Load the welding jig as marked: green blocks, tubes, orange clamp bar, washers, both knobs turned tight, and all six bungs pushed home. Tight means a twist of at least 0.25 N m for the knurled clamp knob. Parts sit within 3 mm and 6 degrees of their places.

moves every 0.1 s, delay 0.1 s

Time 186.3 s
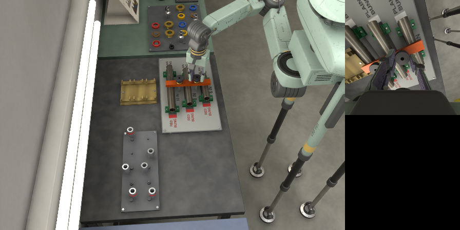C553 R522766503502600500584499446035e596707553

R499500502501547501500e500502501
R499500501501536501500
R498500500500521500500
R498500500500509500500
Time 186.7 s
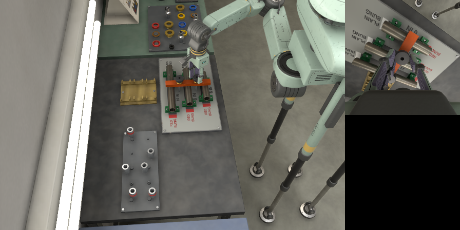C553 R522766504502600500548499412034e597707553

hold
hold
R499500501501512500500
R499500501501525500500e499505502
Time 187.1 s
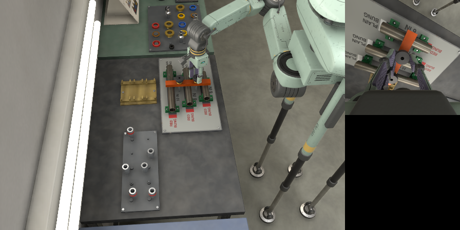C553 R521766504502600500541499409034e596706552

R500500500501539500500e500504502
R500500500500549501500e500506502
R501500500501554500500e501497499
R499500500501556500500e501499500
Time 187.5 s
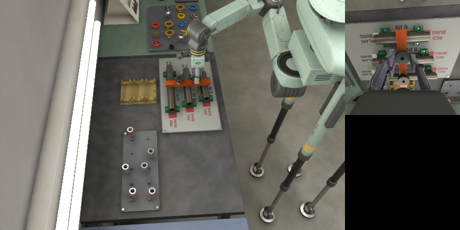C553 R522766504502600500481500402035e597708553

R499500499501556500500e500497499
R500500498500555500500e501501501
R499500499500545501500e500504501
R499500499500534500500
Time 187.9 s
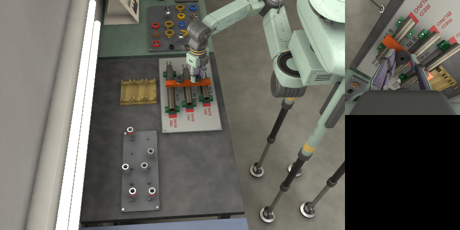C553 R522766504502600500421501438035e597708553

R499500498500521500500
hold
hold
hold
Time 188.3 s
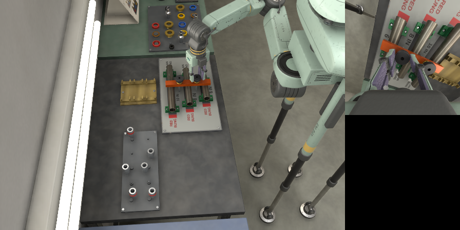C553 R522766504502600500411502454035e597707552

R499500498500511501500
R499500498500524501500e499503501
R498500498500538500500e498504502
R498500499500548500500e497506502
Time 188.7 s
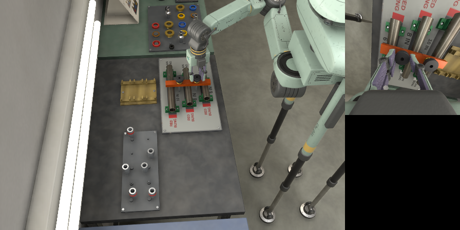C553 R522766504502600500402502482035e597707553

R498500498500554501500e499501500
R498500498501553501500
R498500499500546501500
R498500498500534501500
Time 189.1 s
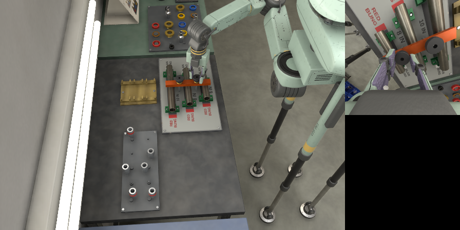C553 R522766504502600500413501550035e598704552

R497500498500520501500
hold
hold
hold
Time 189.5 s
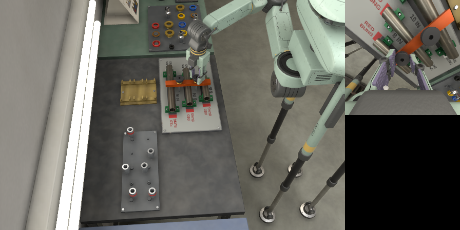C553 R522766504501600500423501564034e598701550

R498499499499490500510e498508503
R498499500499478500500
R499499500499465500500
R500500500500458500500
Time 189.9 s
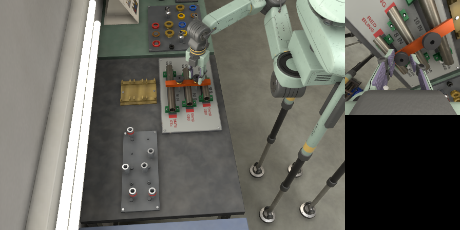C553 R521765504502600499409502540044e597705552

R500501499500454500500
R500501500499454500500e494522507
R501500500499461500500
R500500500500471500460
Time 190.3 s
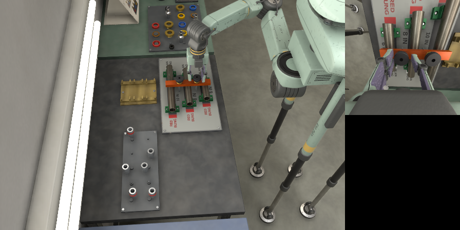C553 R521766504502600499401502486044e595711554

R500500500500494500460
R500500500500516500460
R500500500500534500460
R499500498501543501500e504484495
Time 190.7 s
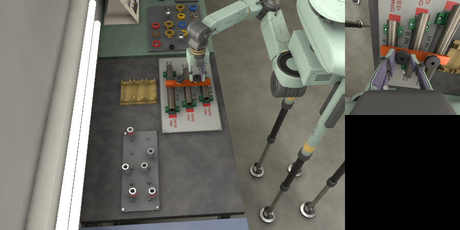C553 R522766504502600500401502484035e595713555

R498500498501549501500
R498500499500549500500
R498500499500543501500
R498499498500533501500
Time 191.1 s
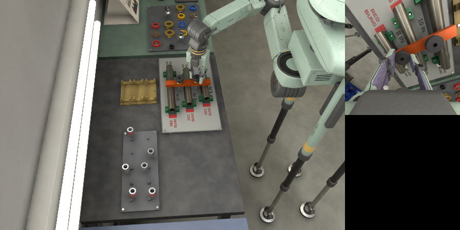C553 R522766504502600500412502547035e597706552

R497499498500520501500
hold
hold
R498499499499489501510
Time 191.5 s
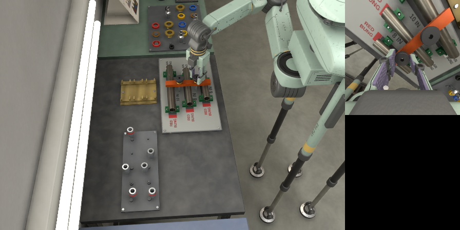C553 R522766504502600500424501565034e598702550

R498499499499475501500
R499499500499460500500e495520508
R500500500500450500500
R500501500499445500500
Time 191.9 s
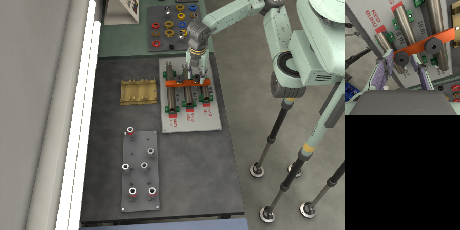C553 R521765504501600500402501519044e596709553

R500501500499444500500
R500500500499444500500e492525506
R500500500500443500500e493519504
R500500500500442500500e497505501
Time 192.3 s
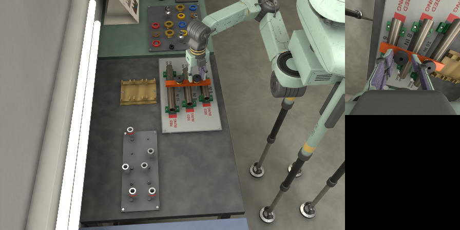C553 R521766504502600499418501443044e594718555

R500500500500443500500
R500500500499444500500e500497499
R500501500499443500500
R500500500499442500500e501497499
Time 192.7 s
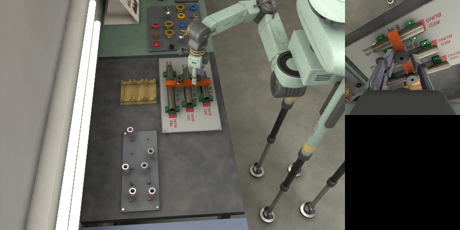C553 R521766504502600500474501403044e593718556

R500500499499442500500e500499500
R500500500500444500500e502494499
R500500500499444500500e501498500
R500500501499443500500e500502500
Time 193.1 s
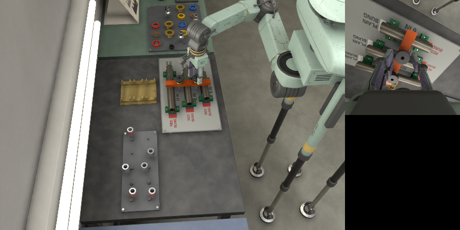C553 R521766504502600500561499421044e593717555

R500499501499443500500e501499500
R500500500500443500500
R500500500500443500500e501498500
R500501500499444500500e500502500
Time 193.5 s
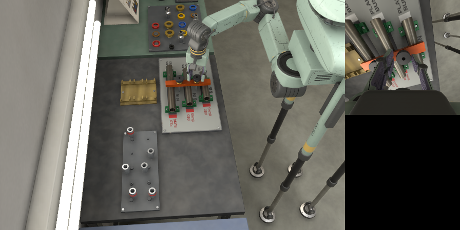C553 R521766504501600501599499489044e593718556

R500500500499443500500e502498500
R500499500499443500500e500501500
R500500500500445500500e498503500
R500500500500453500500e502495499
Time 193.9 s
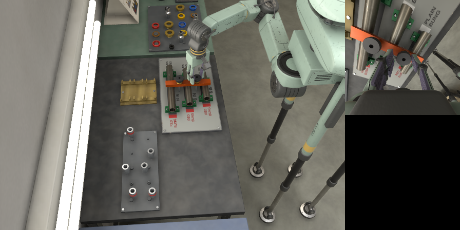C553 R521766504501600500577499563044e594718556

R500500500500466500460
R501500500500491500460
R500500500500516500460e503491498
R500500499500537500461
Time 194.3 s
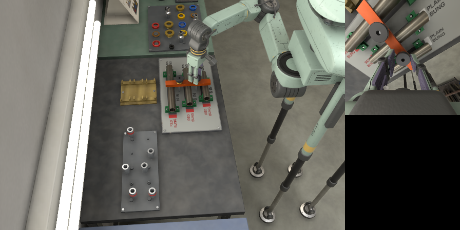C553 R522766504501600501560499580036e594717555

R499500499500549500500
R498500499500554501500
R498500498500555501500
R497500499501556501500e500492497
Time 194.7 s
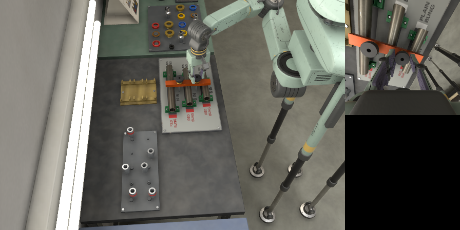C553 R522766504502600501598498517035e597707553

R497500500501555501500e499497499
R498500500500548501500e498506502
R497500499500537501500e499504502
R497500500500522501500
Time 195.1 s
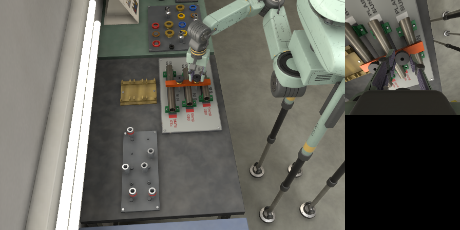C553 R522766504502600500590498456034e596708553

hold
hold
hold
R498500501501514500500
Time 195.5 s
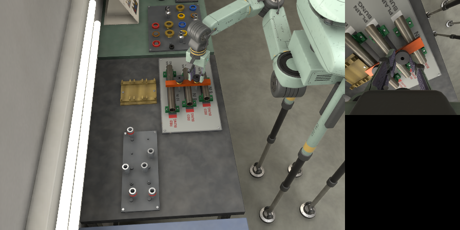C553 R522766504502600500587499450034e596708553

R498500501501527500500e501493498
R499500501501542501500e500501500
R499500501501551501500e501501500
R498500500501556501500e500502501
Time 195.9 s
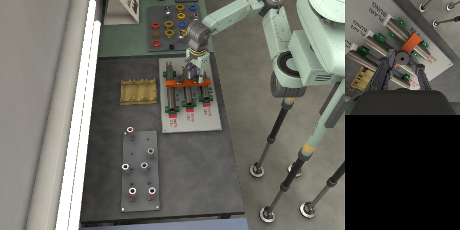C553 R522766504502600500554499416035e596708553

R498500500501557500500
R500500500500557500500e501500500
R501500500501555501500e502499500
R499500500501547501500e500504502
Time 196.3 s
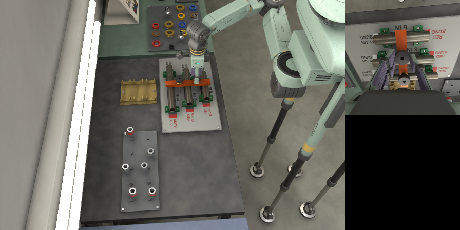C553 R522766504502600500480500402035e597707553

R499500499501536500500e498505502
R500500498500521500500
hold
hold
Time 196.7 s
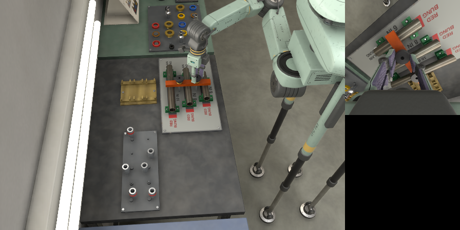C553 R521766504502600501449501414035e596708553

R500500498
R500500498499501500500
R500500498499510500500
R500500498500521500500
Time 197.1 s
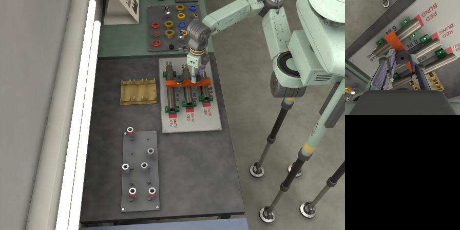C553 R522766504502600500444501417035e597708553

R499500498500533500500e499500500
R499500499500542500500e499502501
R499500498500547500500e500501501
R499500498500548501500e500501500
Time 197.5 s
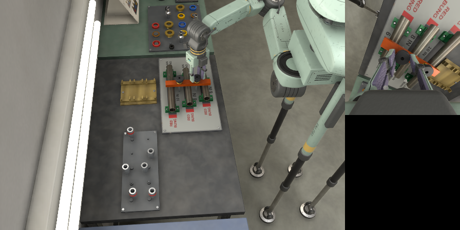C553 R522766504502600500410502457035e597707553

R498500498501549501500e501497499
R498500499500548500500e499503501
R498499497500548501500e500500500
R498499498500548501500
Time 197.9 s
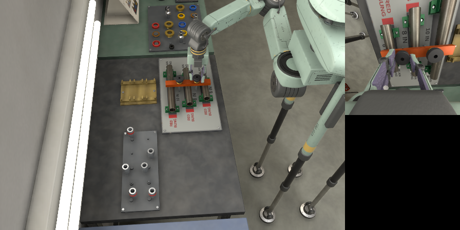C553 R522766504502600500402502522035e597707553

R498499499500541501500
R498499498500531501500
R497500498500518501500
hold
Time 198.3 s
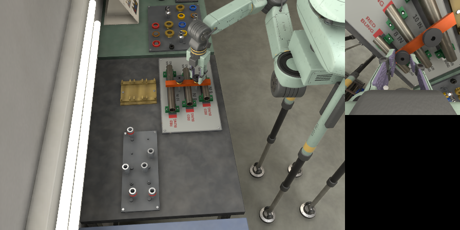C553 R522766504502600500420501561035e598702551

R497499499499503501500
hold
R497500499499502501515
R498500499
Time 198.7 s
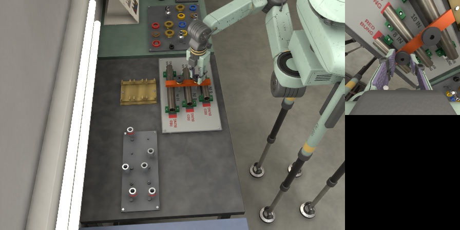C553 R522766504501600500422501562035e598702551

R500500500
R502499500500500500500
R501497500
R500495500e499504502
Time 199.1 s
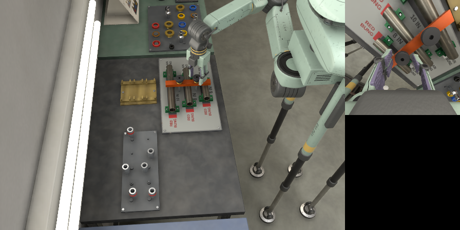C553 R522765504501600500422501562050e599702551

R500493500e498508503
R500491500e499505502
R500491500500499500500
R500495500500491500500
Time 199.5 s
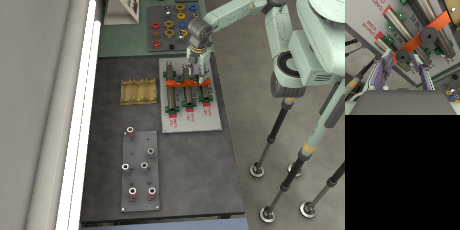C553 R522762504501600500422501562050e599703551

R500498500500481500500
R500500500500467500500
R500500500499456500500
R500501500499449499500
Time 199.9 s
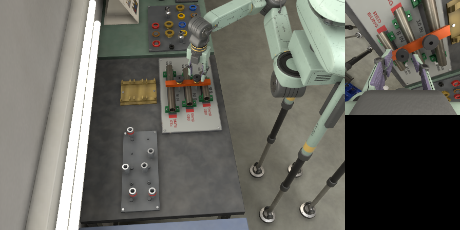C553 R522761504501600499403501525050e597708553

R500500500500447500500e491525507
R500500500500447500500
R500500500499448500500e494512502
R500500500500460500500e501493498
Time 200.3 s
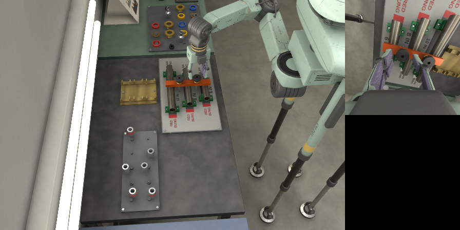C553 R522761504502600499412501452050e594717555

R499500500500473500500e503488497
R495499500500483500500
R488497500500489500500
R479495499500488500500
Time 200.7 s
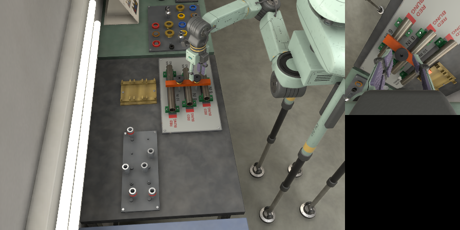C553 R520761504502600500430501428050e593714554

R472495498500485501500
R469498498500484501500
R469503499500484501500
R475507499500489501500
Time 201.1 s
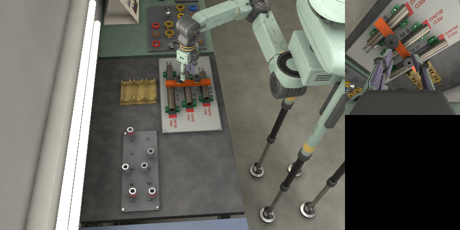C553 R508760503501600500448501415050e582715552

R483511499500494501500
R492513500500497501500
R497514500500496500460
R500511500500497500460
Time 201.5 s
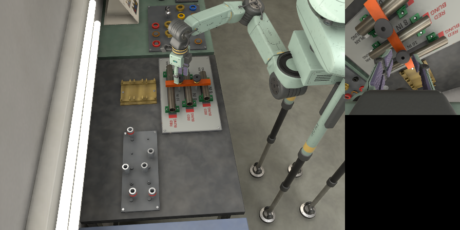C553 R503765503501600500454500411049e578718552

R500505500500501500460
R500501500500515501460
R500500500500528500462
R501500501500536500500
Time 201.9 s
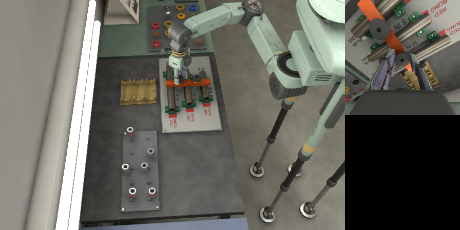C553 R503766503500600500439500420035e578717552

R501500501500535500500
R502499501500524500500
hold
hold
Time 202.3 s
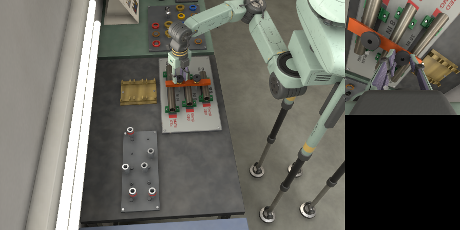C553 R503767503500600500418500443034e579714551

hold
R501500500500502499516
R500500500
R500499500
R499497499
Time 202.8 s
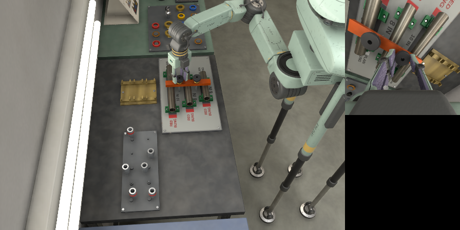C553 R503767503500600500417500444041e579714551

R500492499
R500486499
R499481493500498501500
R497479484499495503494e493495496
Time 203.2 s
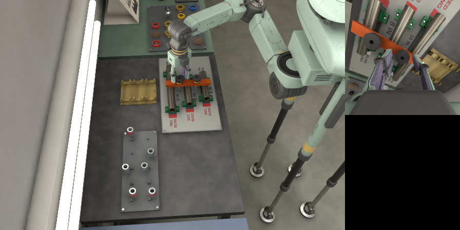C553 R503762503500600500417500445050e579712550

R494485469498490505500
R492492456497485507500
R491498449497483508500
R490499448498483508500
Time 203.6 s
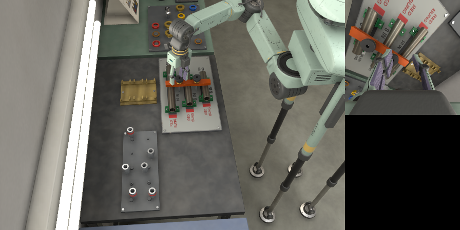C553 R500757489493600496427492432050e572711548

R490500449498483509500
R490501449498483509500
R491502448498483510500
R491502448499484510500e472504484
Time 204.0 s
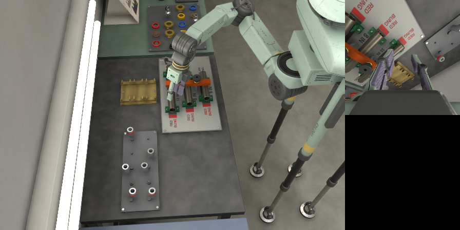C553 R496757467482598491447483417044e561712542

R491503448500484510500
R490503448500484510500
R490504448501483510500
R491504449501484511500
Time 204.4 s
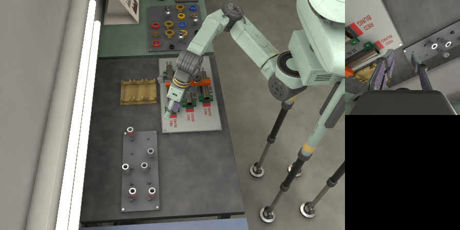C553 R492759446471595486470477407044e549712533

R491506449501484511500
R490506449502485511500
R490507450503485511500
R491507449503485512500
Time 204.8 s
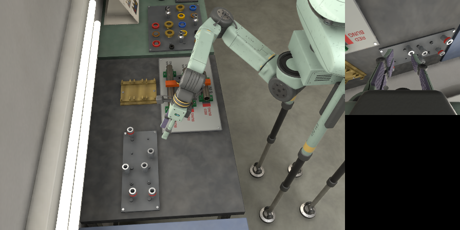C553 R488761425461590481495478403044e538711521

R490508449503485512500
R490509450503485512500
R490510449504485513500
R490510449505486513500
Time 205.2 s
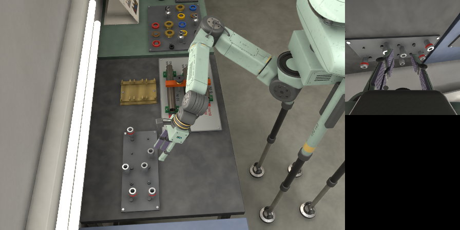C553 R485765403451584476520484403044e528711505

R490510450505487513500
R491510453505488512500
R493509462504490510500
R494506475503493507500
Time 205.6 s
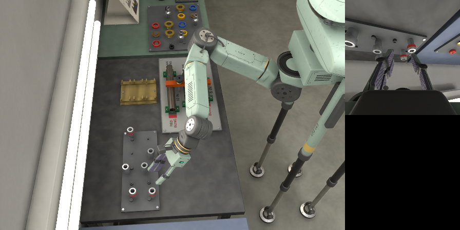C553 R481769383442577472539496408044e522711488

R496503488
hold
hold
hold
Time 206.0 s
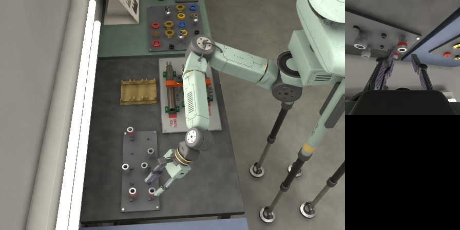C553 R480770378440575471543500410044e521712486

hold
R500509500
R500518501500499501500
R500524501
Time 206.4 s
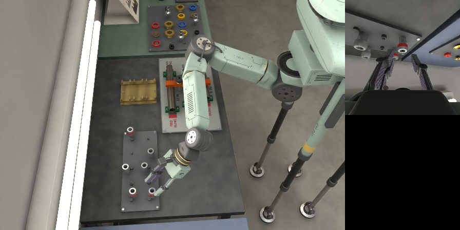C553 R480773379440575471544500410044e521714486

R500521501500500501460
R500514500500500500460
R500506500500500500460
R500501500500500500461
